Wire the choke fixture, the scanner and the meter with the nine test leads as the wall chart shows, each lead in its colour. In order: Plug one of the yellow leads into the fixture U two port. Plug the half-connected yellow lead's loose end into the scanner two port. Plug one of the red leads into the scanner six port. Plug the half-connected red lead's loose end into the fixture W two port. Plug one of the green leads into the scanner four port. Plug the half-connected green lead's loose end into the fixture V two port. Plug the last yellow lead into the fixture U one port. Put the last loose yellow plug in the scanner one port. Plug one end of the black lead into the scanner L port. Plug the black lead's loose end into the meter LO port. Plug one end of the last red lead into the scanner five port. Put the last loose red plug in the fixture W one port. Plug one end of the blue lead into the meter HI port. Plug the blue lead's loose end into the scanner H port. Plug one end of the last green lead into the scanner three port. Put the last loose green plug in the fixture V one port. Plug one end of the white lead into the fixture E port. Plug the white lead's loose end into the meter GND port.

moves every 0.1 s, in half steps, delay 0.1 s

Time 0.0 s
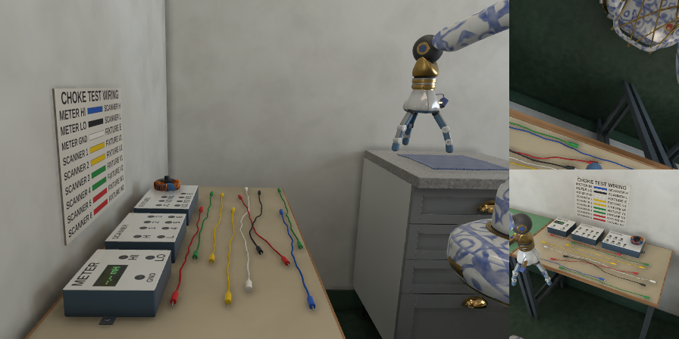C512 R608535513500600500497500400142t500418647i571541647m429541647e664449457

hold
R500494500
R500480500e500482500
R500464500e500464500
R500454500e500456500
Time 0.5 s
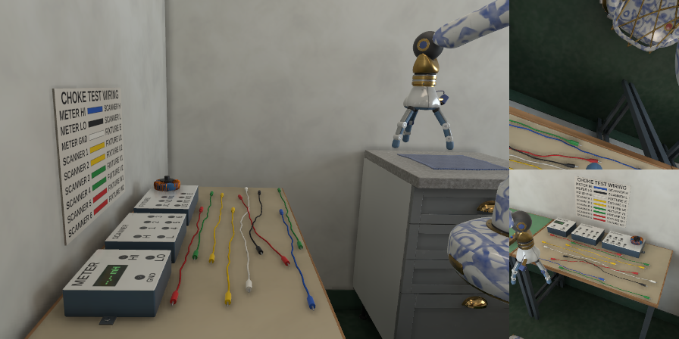C512 R608530513500600500497500400142t500418647i571541647m429541647e664446457

R500454500e502458501
R500460500e500458500
R500474500e496464500
hold
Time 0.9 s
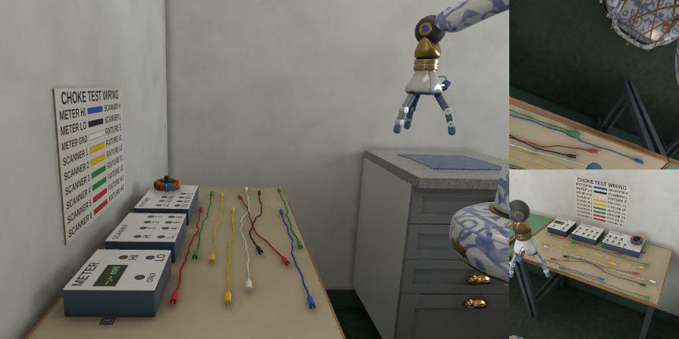C512 R609522513500600500497500400142t500418647i571541647m429541647e664437457

hold
hold
hold
hold
B501499500
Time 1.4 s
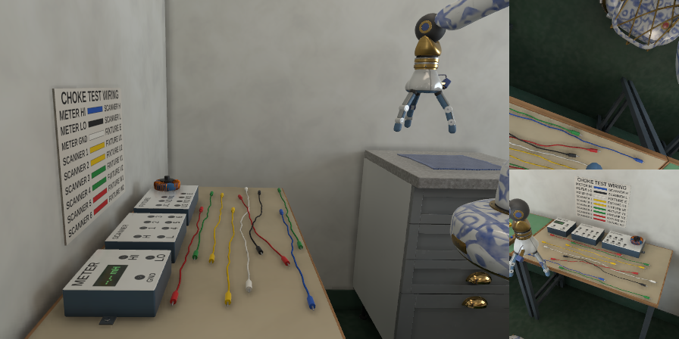C512 R609522513500600500497500400142t500418647i571541647m429541647e664436457

B505496500
B512491501
B519486502
B524481503
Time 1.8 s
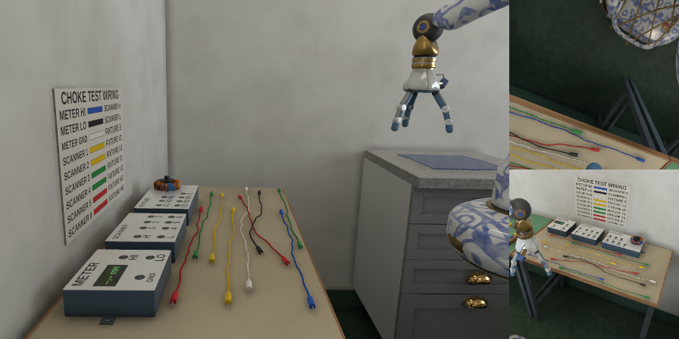C512 R605522516500600500497500400142t500418647i571541647m429541647e659436461

B530476503
B536472503
B540468504
B543465505
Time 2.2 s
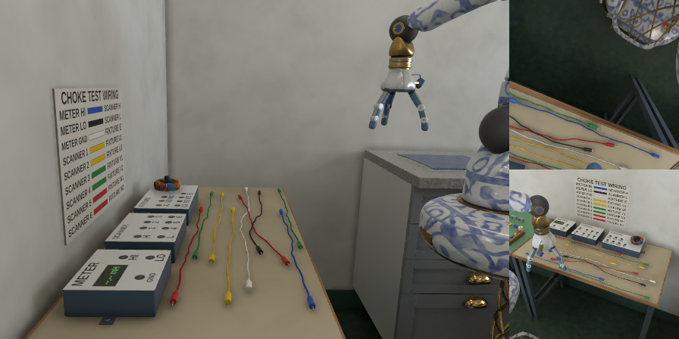C512 R590522527500600500498500400142t500418647i571541647m429541647e644436474

B546464505
B548463504
B548463504
B547463505
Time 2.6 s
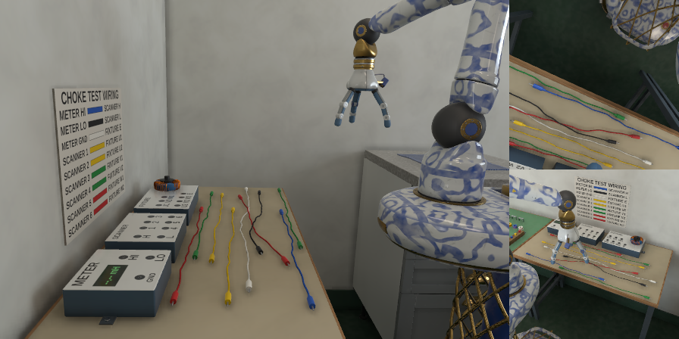C512 R569522542500600500499500400142t500418647i571541647m429541647e623436490

B545464505
B542467504
B539469504
B535473503
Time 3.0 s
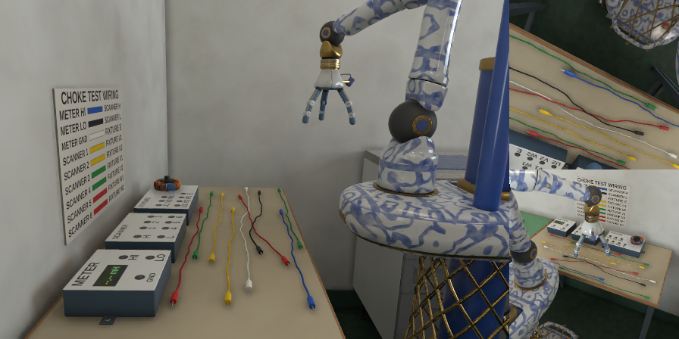C512 R548522557500600500501500400142t500418647i571541647m429541647e604436505

B529477503
B523482502
B517487501
B510492501
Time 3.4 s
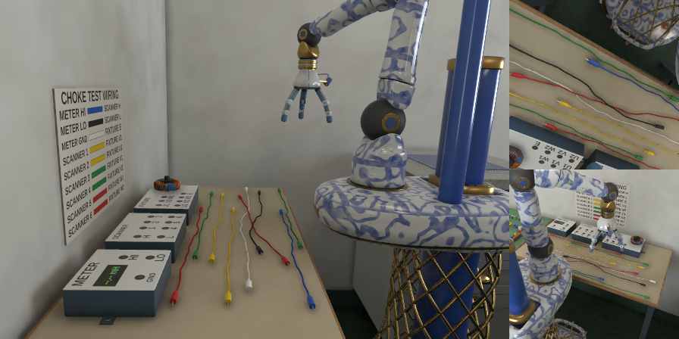C512 R536522565500600500502500400142t500418647i571541647m429541647e593436513

hold
hold
hold
hold
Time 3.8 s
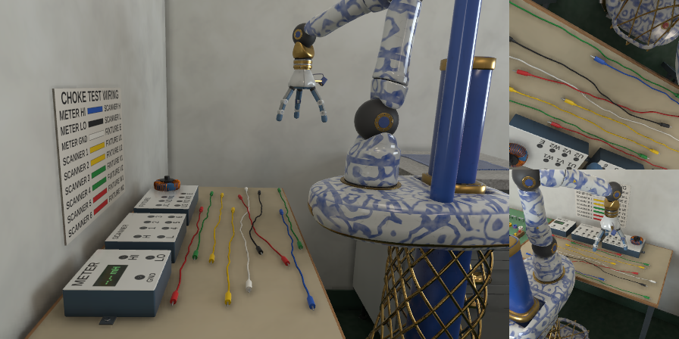C512 R534522566500600500502500400142t500418647i571541647m429541647e592436514

hold
hold
hold
hold
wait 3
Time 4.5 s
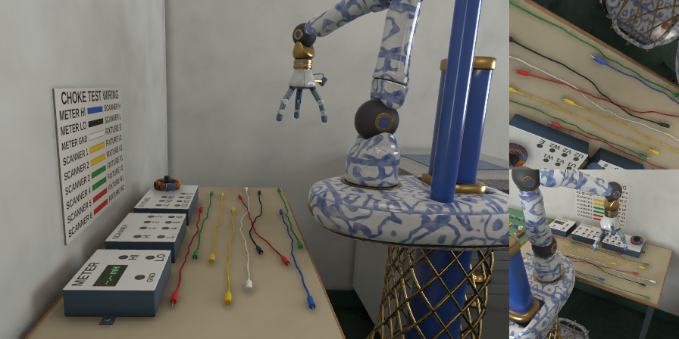C512 R534522566500600500502500400142t500418647i571541647m429541647e592436514

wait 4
R490504497t500504500i497498500m503498500
R478510495500502500500t500509500i492495500m508495500
R459516493500506500500t500512500i490494500m510494500
R441524488500510500500t500510500i491495500m509495500
